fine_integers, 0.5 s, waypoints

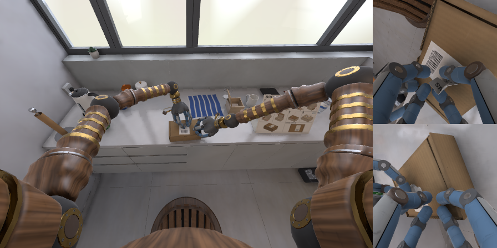R 641 -78 91, 31 63 -71, -86 -15 -50, 19, tips 0 -20 179, 18 -1 178, 0 19 178, -20 0 179. L 670 10 102, -48 -29 -83, 16 90 -41, 29, tips 0 24 179, 24 0 179, 0 -24 179, -16 -10 174. Base. Head 0 52. Camera 110 -2 828, 62 0 -79, 0 -100 0
64078,-7842,9122,-19328,13752,1588,1931,0,-2014,17880,1791,-101,17794,-23,1877,17826,-1984,-26,17878,67014,988,10164,-3611,-26090,5075,2870,0,2421,17895,2412,25,17884,-23,-2409,17859,-1622,-1035,17441,0,0,0,-5,9003

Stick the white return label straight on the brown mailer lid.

64130,-7944,8671,-19292,13812,1625,2823,0,-2021,17920,3196,603,18297,277,2719,18177,-2027,-12,17916,66981,1339,11237,-3472,-26025,4927,2876,0,2457,17865,2449,14,17901,-14,-2419,17899,-4896,1898,18486,7,15,1,-10,9004
